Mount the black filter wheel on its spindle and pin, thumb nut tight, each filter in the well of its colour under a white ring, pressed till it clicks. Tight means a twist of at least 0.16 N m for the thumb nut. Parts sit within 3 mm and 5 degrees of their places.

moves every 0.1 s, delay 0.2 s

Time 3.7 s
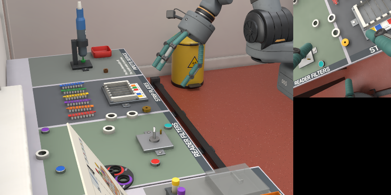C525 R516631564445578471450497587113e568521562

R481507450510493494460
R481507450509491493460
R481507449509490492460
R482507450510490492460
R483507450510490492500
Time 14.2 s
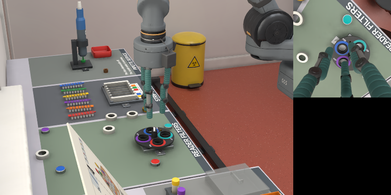C525 R506638525500600500598500518037e545520529

R494501550501493500500
R495505546501494500500
R496512536500496500500
R497517526500497500500
R497519514
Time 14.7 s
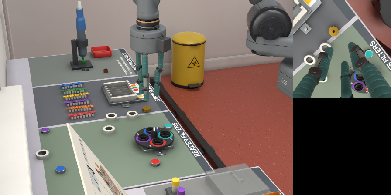C525 R503639552501600500595499530037e544523546

R499518506
R500515502
R500510501
R500506500
R500504499
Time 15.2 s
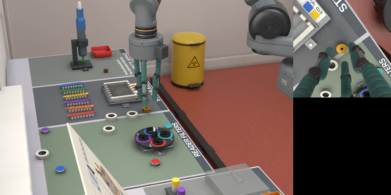C525 R503648560501600500595499533037e538528552

hold
hold
hold
R500505501
R500509501
